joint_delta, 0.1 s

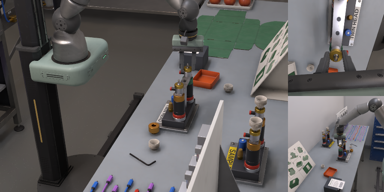R joints -2 31 -15 98 10 52 64, 565 -78 188, 0 0 -100, -99 -17 0, 29. Torso joints 529. Base. Camera 940 -1644 999, -29 82 -50, 95 31 -4

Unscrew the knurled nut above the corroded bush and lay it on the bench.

R551495568500454497243471 B500500500
